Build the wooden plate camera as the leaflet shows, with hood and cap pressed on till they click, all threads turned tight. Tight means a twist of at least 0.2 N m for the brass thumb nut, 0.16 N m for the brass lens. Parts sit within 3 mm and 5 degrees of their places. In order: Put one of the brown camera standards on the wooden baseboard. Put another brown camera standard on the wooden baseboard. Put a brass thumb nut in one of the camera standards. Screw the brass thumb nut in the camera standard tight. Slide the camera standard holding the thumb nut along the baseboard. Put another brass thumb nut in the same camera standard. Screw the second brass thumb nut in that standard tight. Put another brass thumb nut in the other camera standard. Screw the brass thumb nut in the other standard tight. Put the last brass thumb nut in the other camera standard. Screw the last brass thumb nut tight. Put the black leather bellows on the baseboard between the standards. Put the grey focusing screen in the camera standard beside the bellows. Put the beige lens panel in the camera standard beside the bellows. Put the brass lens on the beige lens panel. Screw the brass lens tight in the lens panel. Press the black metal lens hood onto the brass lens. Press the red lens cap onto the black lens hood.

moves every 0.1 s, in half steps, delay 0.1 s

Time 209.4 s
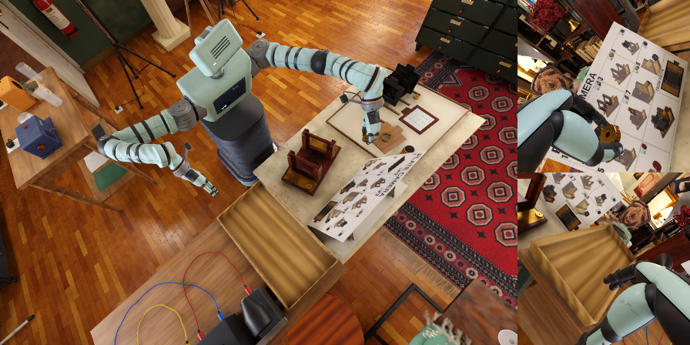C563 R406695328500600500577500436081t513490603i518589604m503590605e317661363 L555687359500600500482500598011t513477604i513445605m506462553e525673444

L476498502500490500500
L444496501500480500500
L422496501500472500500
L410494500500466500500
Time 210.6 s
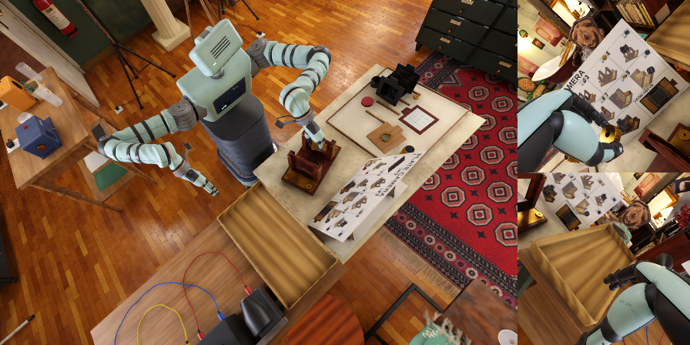C563 R406695328500600500577500436081t513490603i518589604m503590605e317660363 L508687356501600500427500569011t513477604i513445605m506462553e520664439

L407514498500464500500
L412532497499466502500
L434560498499474502500
L459584502502484501500
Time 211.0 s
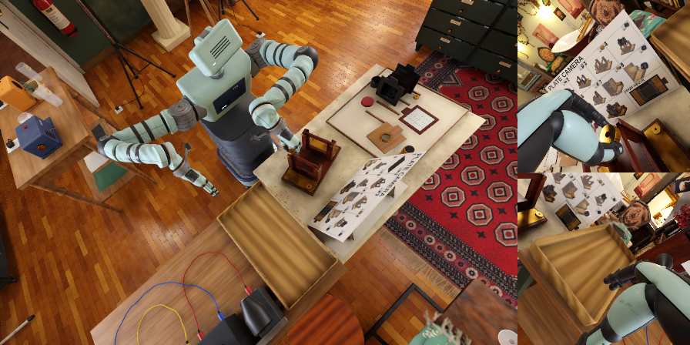C563 R406695328500600500577500436081t513490603i518589604m503590605e317660363 L487691354501600500411501546011t513477604i513445605m506462553e506655429

L482598504502492501500
L495602504e507568480
L500602503499500502500
L500602503
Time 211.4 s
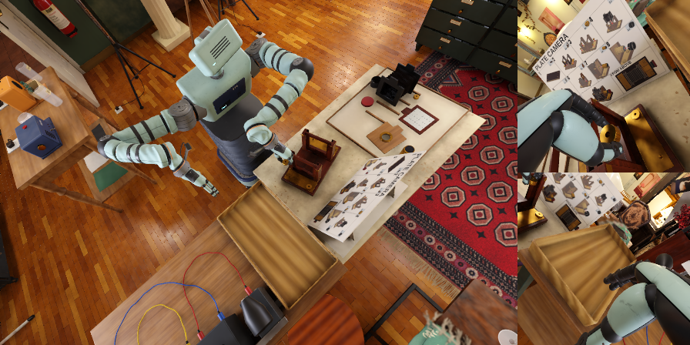C563 R406695328500600500577500436081t513490603i518589604m503590605e317661363 L482713354500600501408500539011t513477604i513445605m506462553e504663424

L498598503
L498590503
L500574503
L502554504
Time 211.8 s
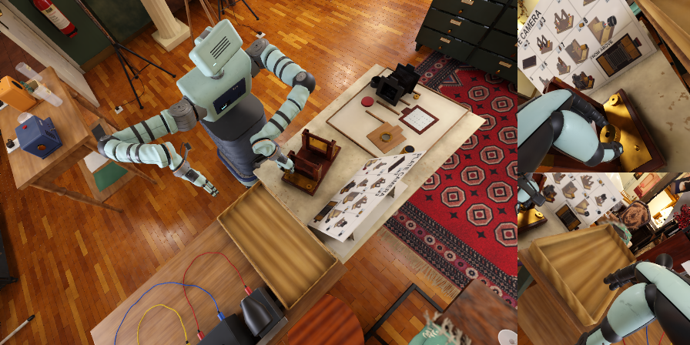C563 R406695328500600500577500436081t513490603i518589604m503590605e317661363 L482735354500600501408500539011t513477604i513445605m506462553e505677422

L499528504
hold
L500496503
hold
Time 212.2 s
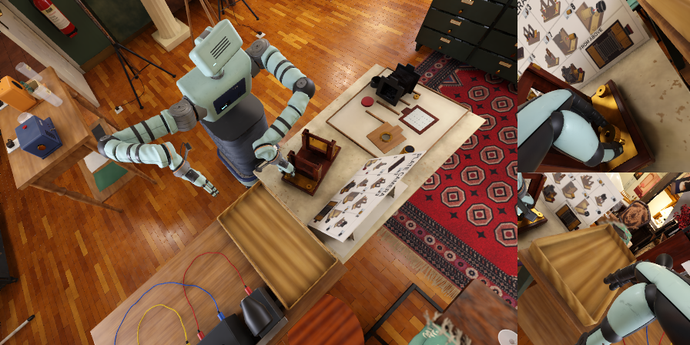C563 R406695328500600500577500436081t513490603i518589604m503590605e317661363 L482743354500600500408500539011t513477604i513445605m506462553e505682421

hold
L502500504
L502506504
L499508504
L499506504
